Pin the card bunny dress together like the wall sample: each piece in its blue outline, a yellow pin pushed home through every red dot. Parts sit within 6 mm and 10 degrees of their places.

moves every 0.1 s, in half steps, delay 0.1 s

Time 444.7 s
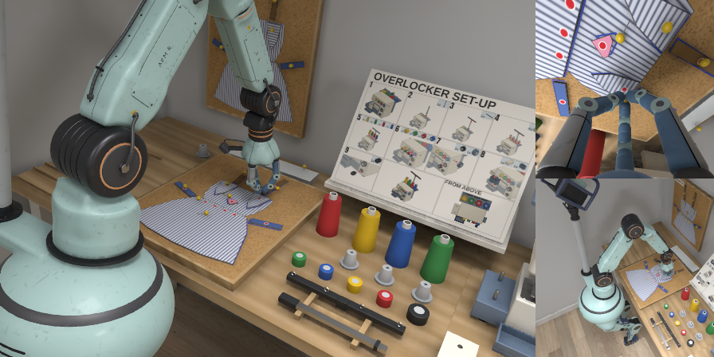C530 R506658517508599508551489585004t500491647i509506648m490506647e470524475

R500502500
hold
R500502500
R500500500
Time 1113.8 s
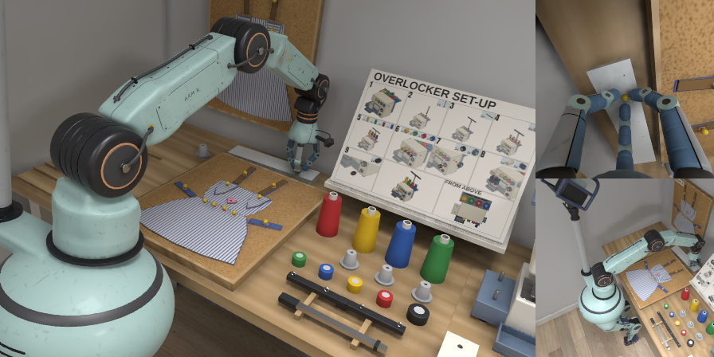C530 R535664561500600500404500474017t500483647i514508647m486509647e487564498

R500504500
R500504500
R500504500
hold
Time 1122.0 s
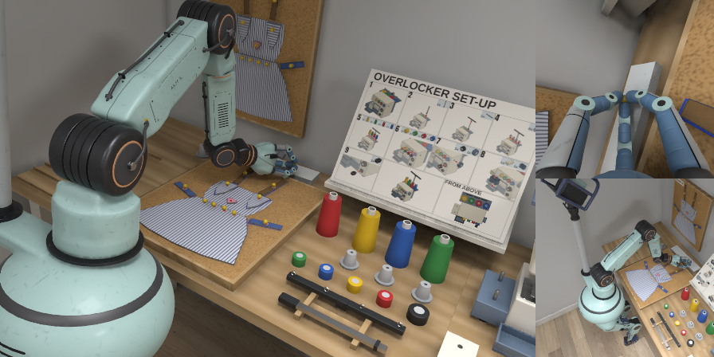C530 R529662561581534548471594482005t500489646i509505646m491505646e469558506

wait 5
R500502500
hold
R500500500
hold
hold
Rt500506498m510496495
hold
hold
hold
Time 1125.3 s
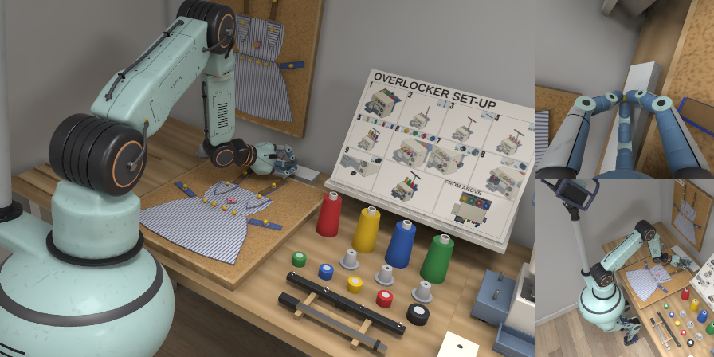C530 R528662560581534548471594482006t500489647i509505646m491505646e469558506

hold
R498500499t500506497i490496495m508495495
hold
hold
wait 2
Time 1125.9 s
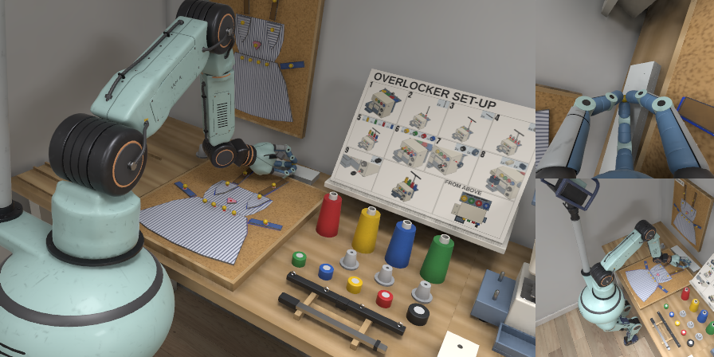C530 R528662560581534548471594482005t500489647i509505646m490505646e469558506

hold
hold
R499500502
hold
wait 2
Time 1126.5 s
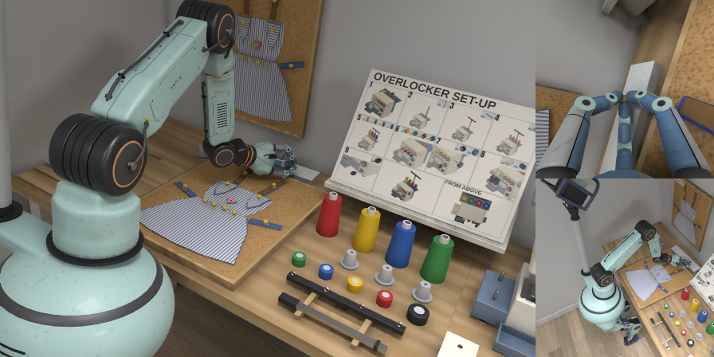C530 R528662560581534548471594482006t500489647i509505646m490505646e469558506

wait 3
R502500501
hold
R502502501
hold
R500500500
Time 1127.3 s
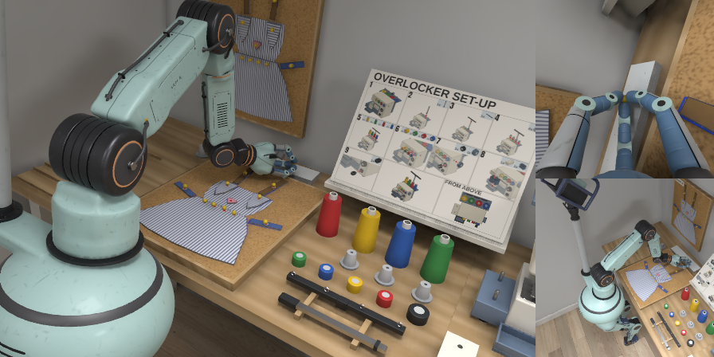C530 R528662561581534548471594482005t500489647i509505646m490505646e469558506

hold
Ri492495495m509497495
hold
hold
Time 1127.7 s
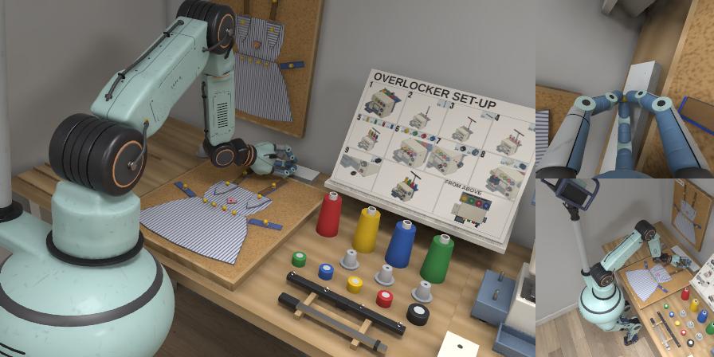C530 R528662561581534548471594482006t500489647i509505646m490505646e469558506

hold
R502500501
hold
hold
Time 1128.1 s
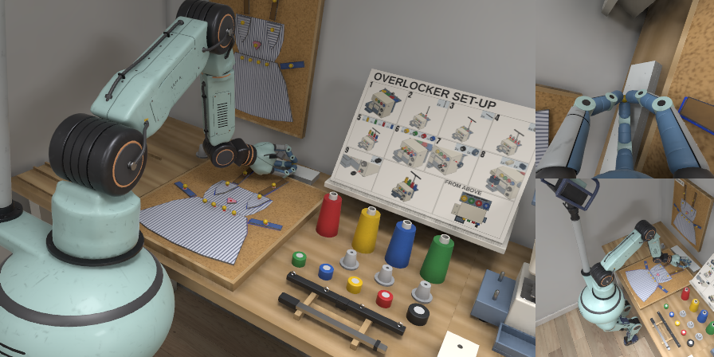C530 R529662561581534548471594482006t500489647i509505646m491505646e469558506

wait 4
R500502500
hold
hold
R500502500
hold
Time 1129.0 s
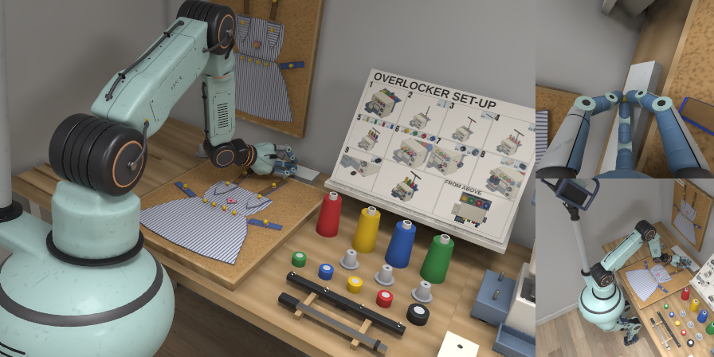C530 R529663561581534548471594482006t500489647i509505646m491505646e469558506

hold
R500502500
hold
hold
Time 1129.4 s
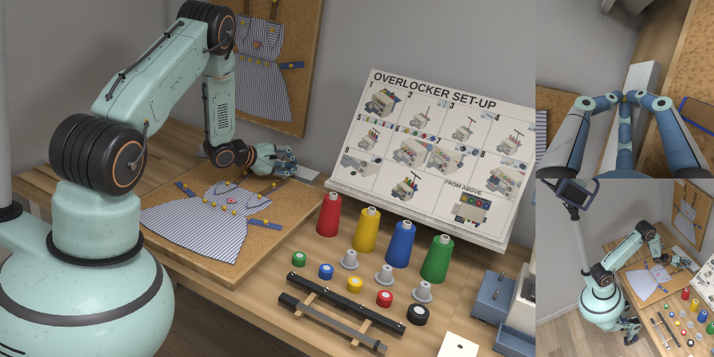C530 R529663561581534548471594482006t500489647i509505646m491505646e469559507

Rt500507496i491496495m508495496
hold
hold
hold
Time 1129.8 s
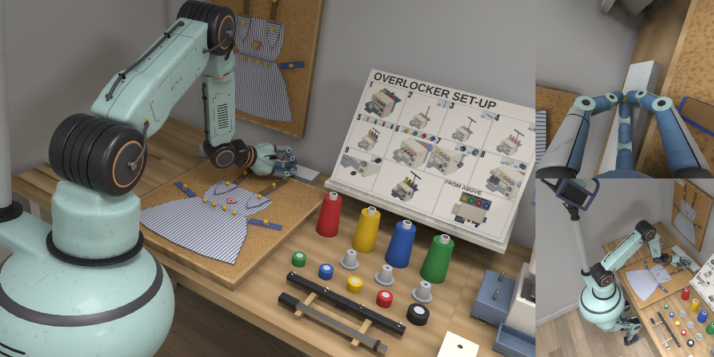C530 R529663561581534548471594482005t500489646i509505646m490505647e469559507

R500502500
hold
R500502500
R498502499500498503500
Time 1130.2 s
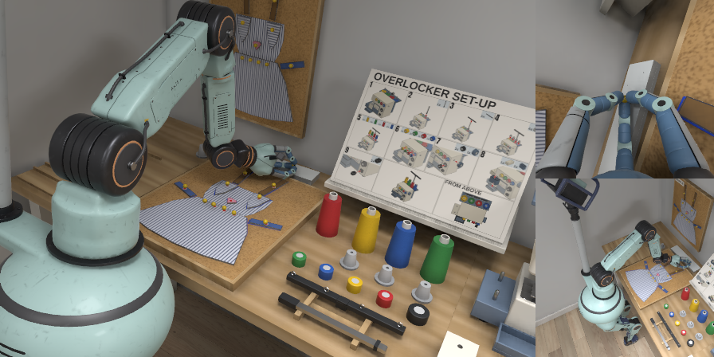C530 R529664561581534548471594482005t500489646i509506646m490505647e469559507

R497502500497498508500
R497500500494500511500
R498500499494500511500
R500500500497500508500
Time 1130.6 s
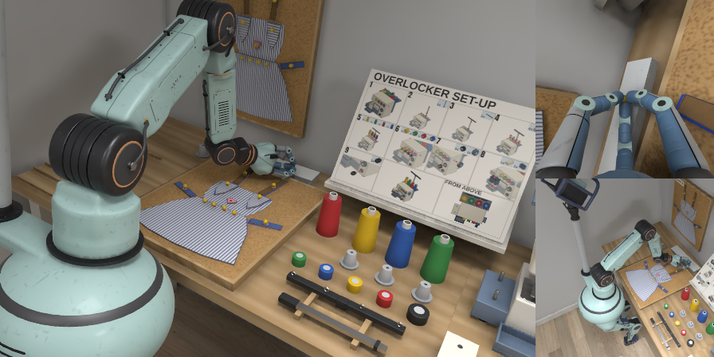C530 R528664561578541547465591479005t500490646i509506646m491506647e469556505

hold
R500500500499500502500
hold
Rt500505498i491495495m509495495
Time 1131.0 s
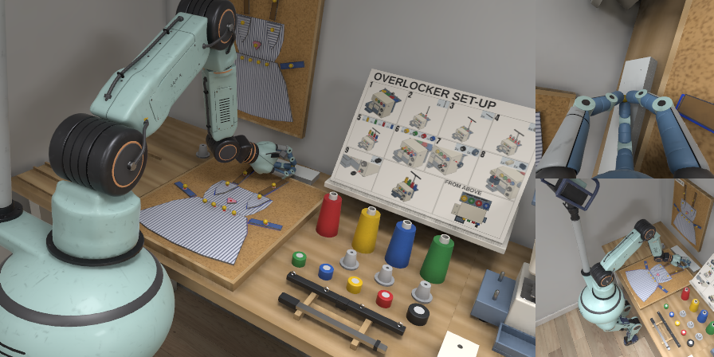C530 R528664561578542547464591478005t500490646i509506646m491506647e469555505

hold
hold
Rt500503499i495497498m504498498
Rt500501500i500501500m499500500
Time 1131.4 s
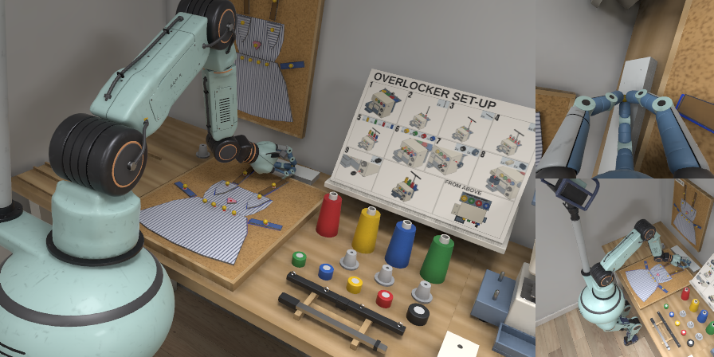C530 R528664561578542547464591478006t500489646i509505646m491505647e469555505

R500498500t500498500i502501500m498501500
R498498499t500496499i504502500m496502500
R492492494t500494499i505503499m494503499
R486484492t500495500i505503500m495503500
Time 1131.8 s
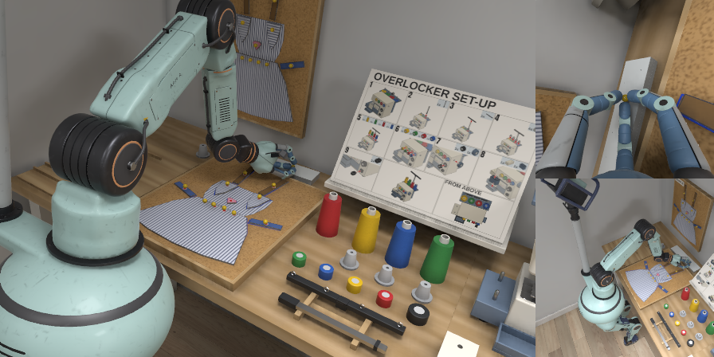C530 R527663560578542547463591478013t500485646i513507646m487507646e469554504

R482468491i503502500m497502500
R483456489t500500501i501500501m500500501
R485446491505504506500
R488450493507508513500
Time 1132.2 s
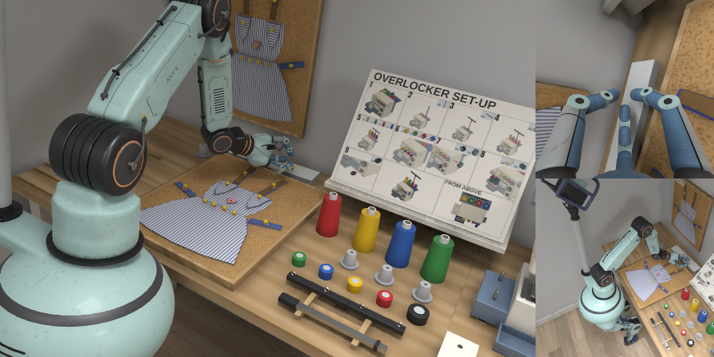C530 R524654558577543547462590480019t500483647i515509647m485509647e465546500

R495468496513510520500i499500500
R502490501516514525500
R505500504518516526500
R505502504518518526500
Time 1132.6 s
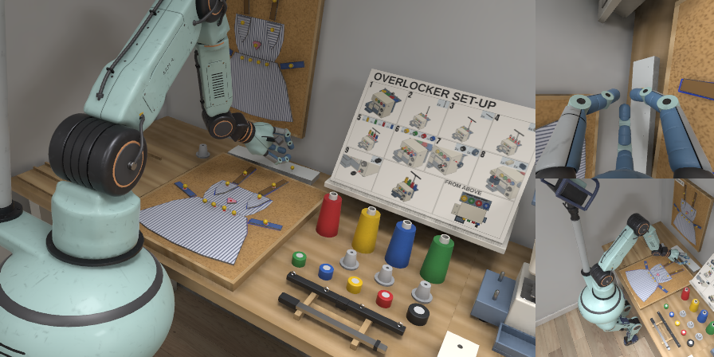C530 R523651558574551544445584494018t500483647i515509647m485508647e464539496

R503502502518518526500
R504502501515518527500
R504502501515520527500
R503502502516520525500
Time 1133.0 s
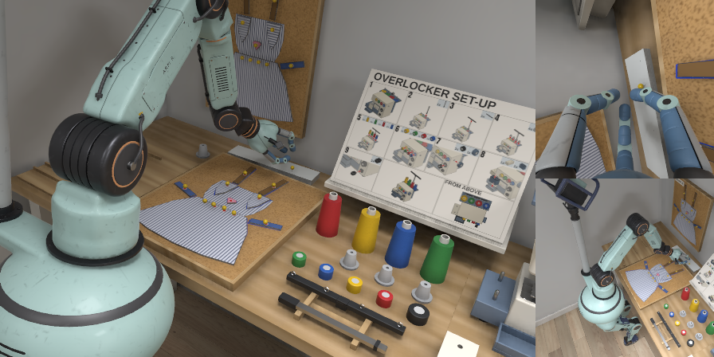C530 R524651558569560541430570513018t500483647i515509647m485508647e465537493

R503502502516520525500
R506502502513520525500
R504502501513522525500
R504502501513522525500
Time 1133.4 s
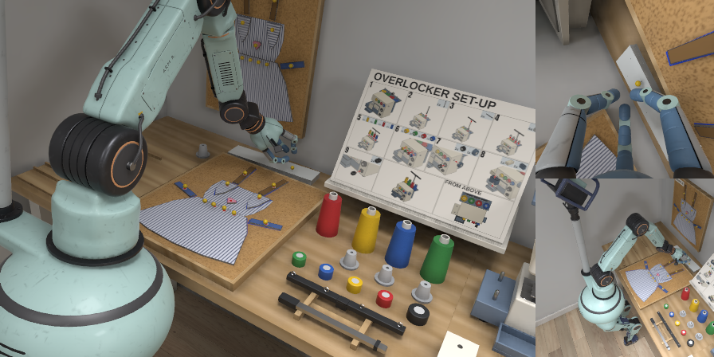C530 R525652558563568538422554532018t500483647i515509647m485508647e466536492

R504502501512524524500
R504504501512524524500
R503502502513524523500
R503502502510524523500
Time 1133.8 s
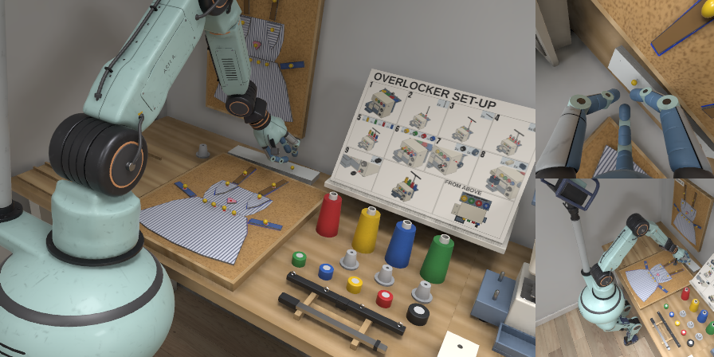C530 R525653558556576534421535551018t500483647i515509647m485508647e467535491

R505502504510526523500
R506504502510526523500
R504504501509526522500
R503502502509528522500
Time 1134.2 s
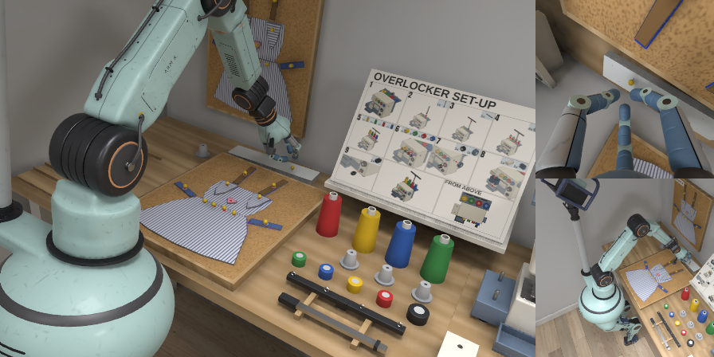C530 R526653559549582529428518567018t500483647i515509647m485508647e469536490

R503502502509528522500
R504504501507528520500
R504504501507530520500
R502504501507530520500
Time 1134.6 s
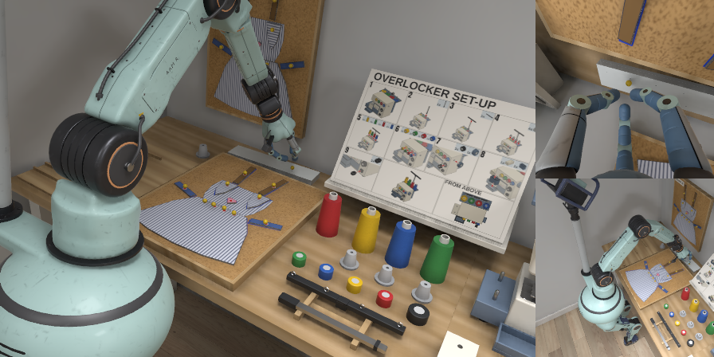C530 R527654559541588524443504582018t500483647i515509647m485508647e471537491

R503502502505530519500
R503502502504530521500
R503504502504530521500
R503504502504530518500
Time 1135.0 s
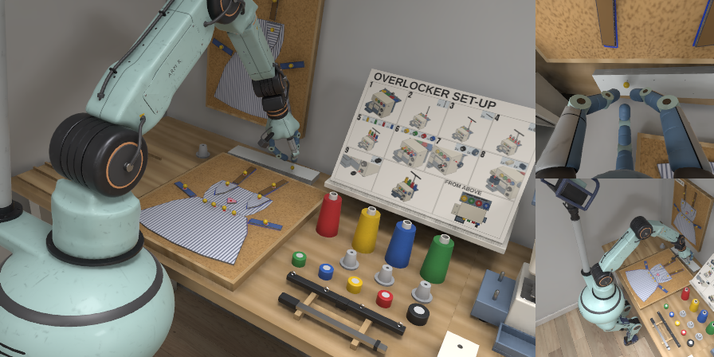C530 R527655560532593519463493593018t500483647i515509647m485508647e473540491

R503502502502530517500
R503502502501532518500
R503504502501532518500
R506502502502532517500
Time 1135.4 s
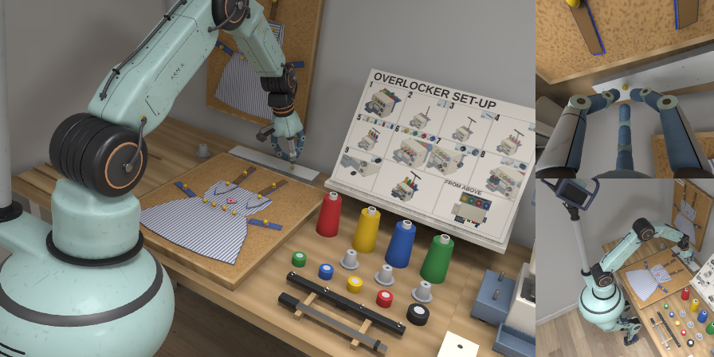C530 R528656560524596514488489599018t500483647i515509647m485508647e476543493

R506502502501532516500
R506504502498532516500
R505504504498532516500
R503504502499532514500
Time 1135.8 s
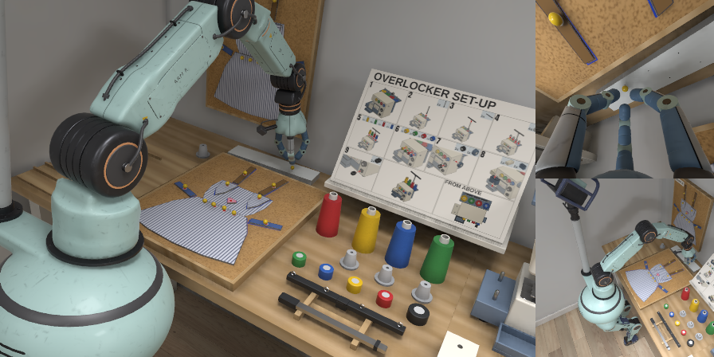C530 R529656560514599509513490599018t500483647i515509647m485508647e479547494

R503502502497532513500
R504502501496532515500
R506502502495532514500
R505504504495532514500
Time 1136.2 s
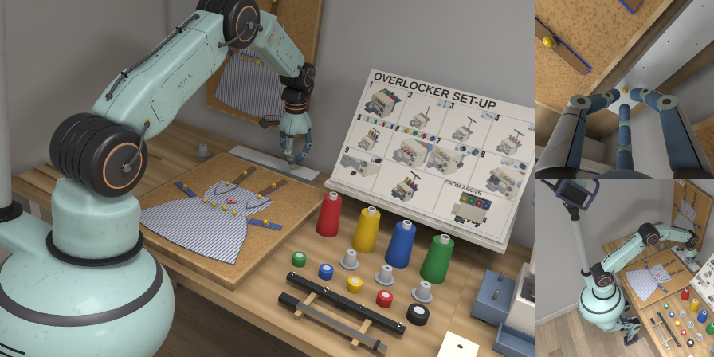C530 R529657561506600503538495592018t500483647i515509647m485508647e482553496

R503504502494526511500
R502502501497520508500
R502500501498512503500
hold
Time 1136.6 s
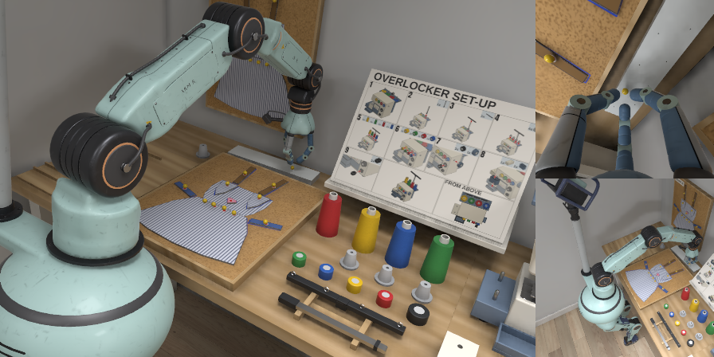C530 R530657561500600500552500585018t500483647i515509647m485508647e484557497

hold
R500500500
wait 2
R502512501
R502524501
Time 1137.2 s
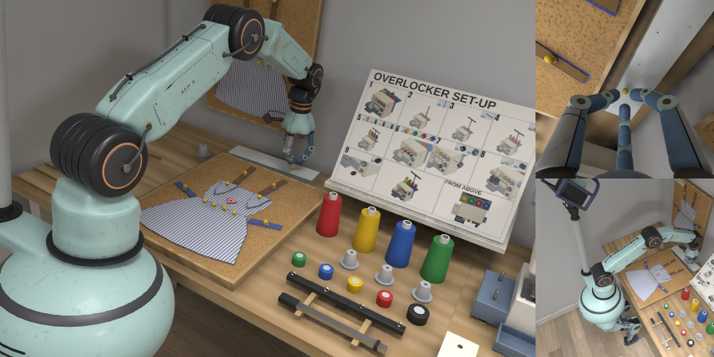C530 R530658561500600500552500585018t500483647i515509647m485508647e484558498

R502528501
R503524502
R502514501
R500506500
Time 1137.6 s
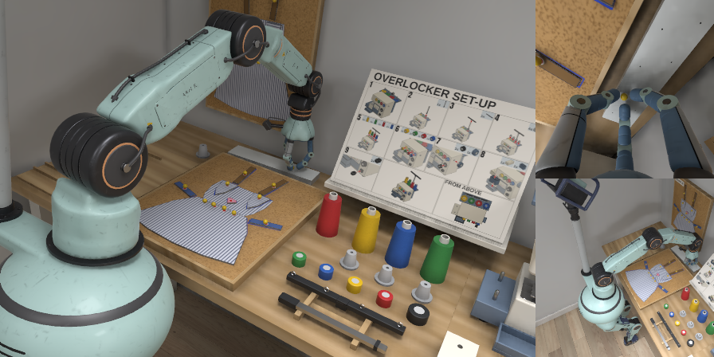C530 R530663561500600500552500585018t500483647i515509647m485508647e485561499

hold
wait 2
Rt500505500i495497500m505497500
hold
Rt500506500i495497500m505497500
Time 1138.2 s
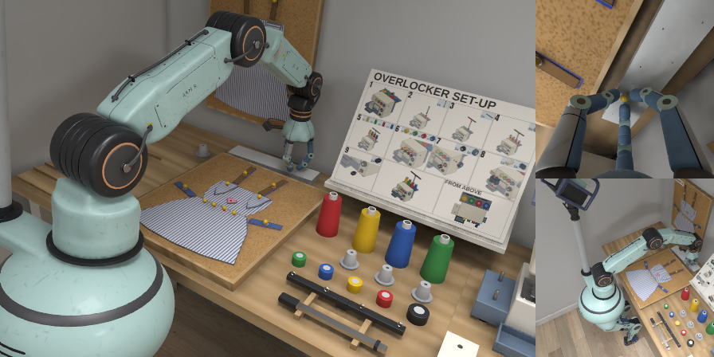C530 R530663561500600500552500585014t500486647i513508647m487507647e485561499

Rt500506499i494497499m506497499
Rt500502500i498499499m502499499
Rt500503498i494496497m506496497
Rt500506496i490494494m510494494
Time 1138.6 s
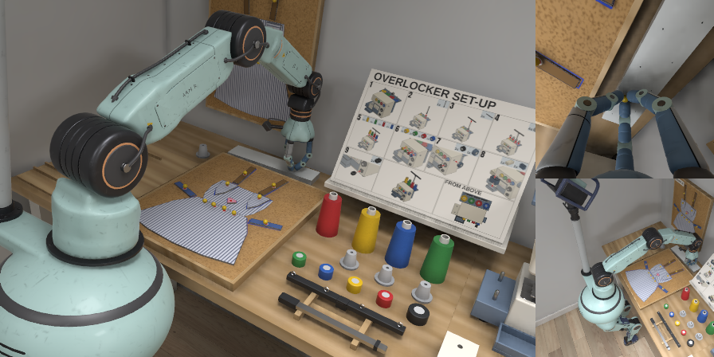C530 R530663561500600500552500585007t500489647i510506648m490506648e485561499

hold
hold
Ri491495495
Rm509496495
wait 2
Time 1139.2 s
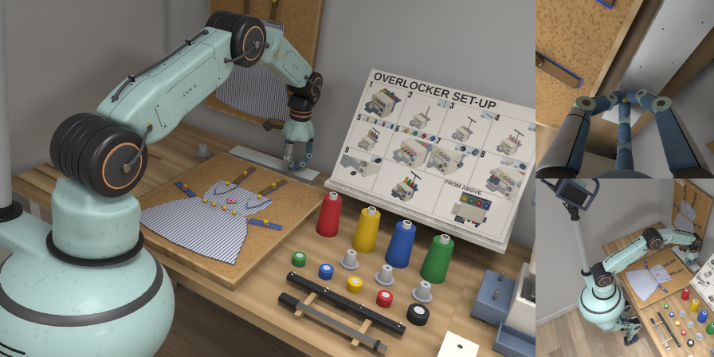C530 R530663561500600500552500585005t500489646i510505647m491505647e485561499

R500496500
R500492500
R500488500
R500482500
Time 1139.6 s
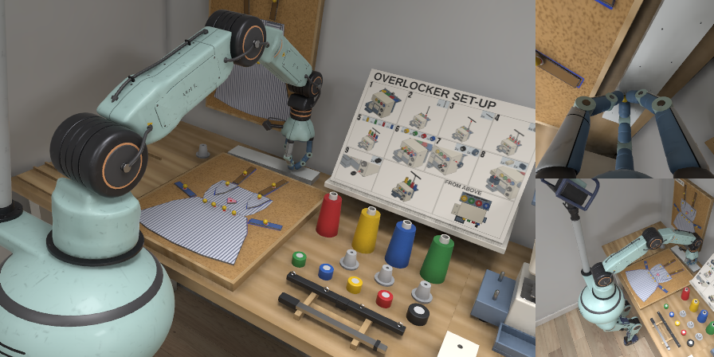C530 R530662561500600500552500585005t500489646i510505647m491505647e485560498

R500476500
R500474500
R500482500
R500490500
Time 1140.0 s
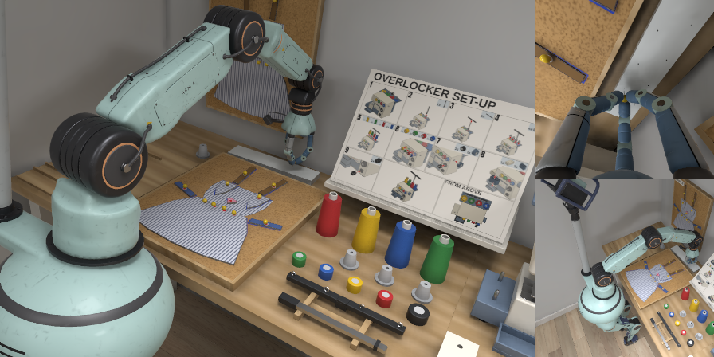C530 R530657561500600500552500585005t500489646i510505647m491505647e484558498

hold
hold
hold
R488488486
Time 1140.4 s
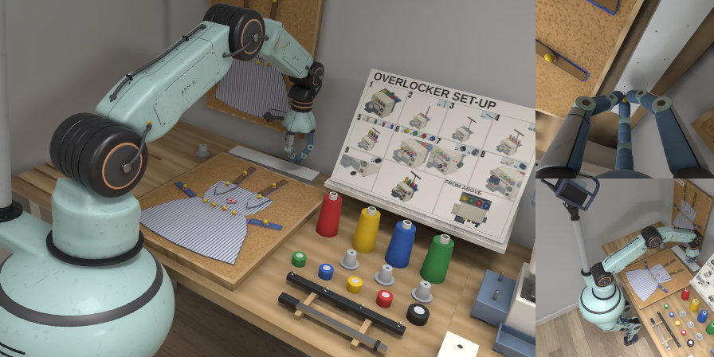C530 R530657561500600500552500585005t500489646i510505647m491505647e484557497

R473478466503500500500
R454482445
R441494429503500500500
R433500423503500500500
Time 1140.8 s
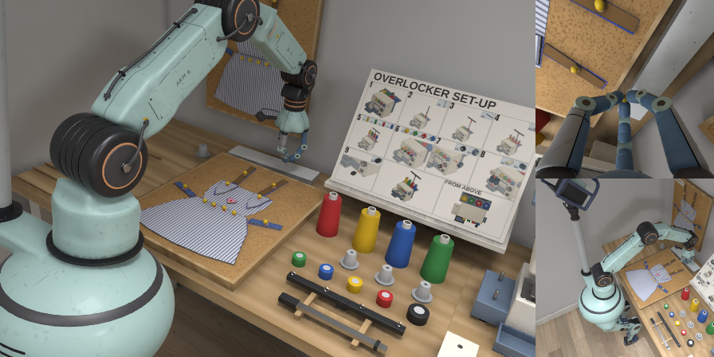C530 R521654550501600502552498585005t500489646i510505647m491505647e478543491

R433500420
R433500420501500498500
R433502420501500498500
R434502422502500501500
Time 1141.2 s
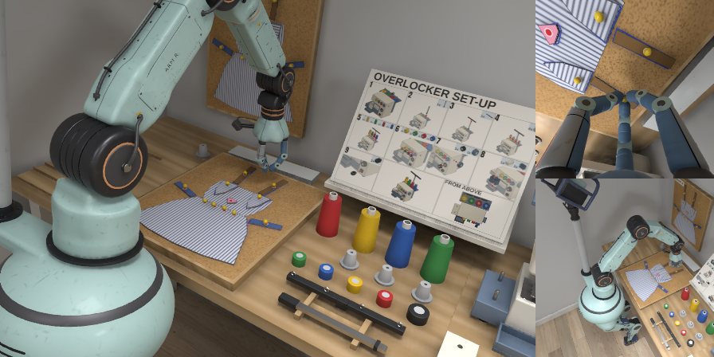C530 R507654533502600504552495585005t500489646i510505647m491505647e470529481

R434502422502500501500
R434502422503500500500
R437502424
R452500441500500500500
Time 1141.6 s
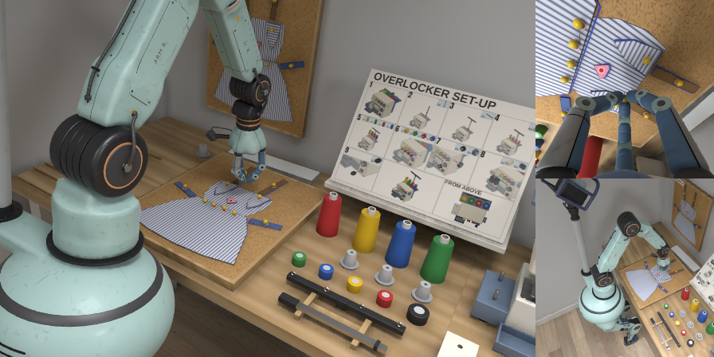C530 R493654516503600507552493585005t500489646i510505647m491505647e463519472

R466500459500500500500
R482502481
R494500495
R500500500
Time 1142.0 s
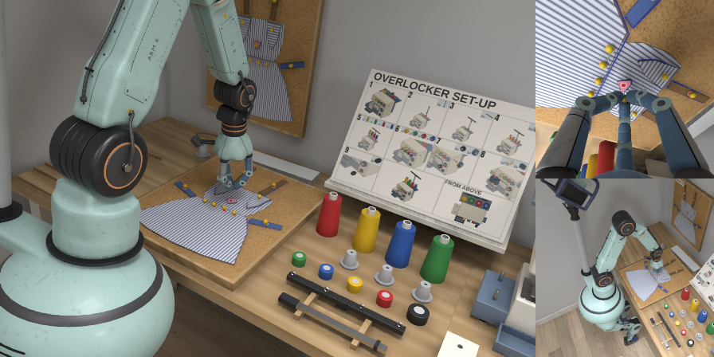C530 R488654511503600507552492585005t500489646i510505647m491505647e461517469

hold
hold
R500510500
R499518502
R499518502
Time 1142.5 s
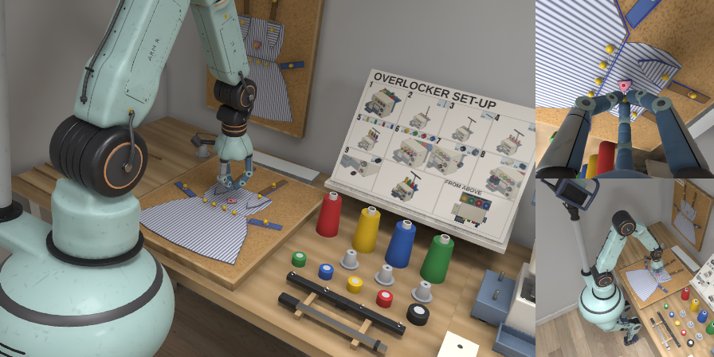C530 R488656511503600507552493585005t500489646i510505647m491505647e462518471

R500514500
R500510500
R500506500
hold
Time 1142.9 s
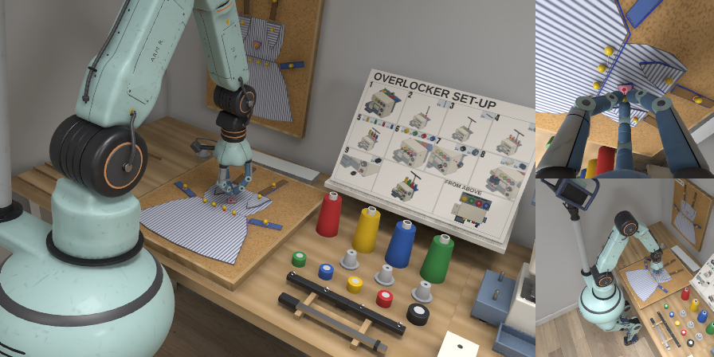C530 R488658511503600507552493585005t500489646i510505647m491505647e463519472

hold
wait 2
Ri490496494m508495495
R500502500
hold
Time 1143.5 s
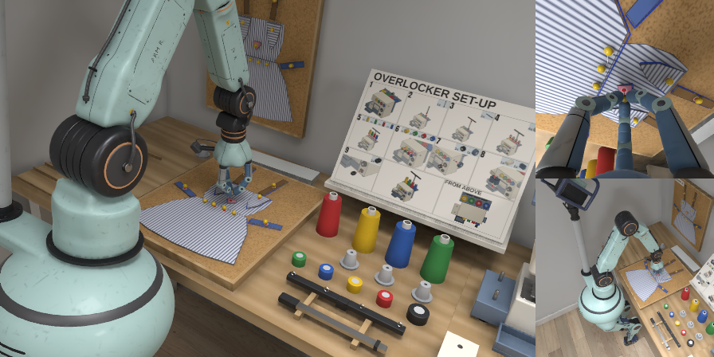C530 R488658511503600507552493585005t500489646i509505647m491505647e463519472

hold
hold
R500502500
hold
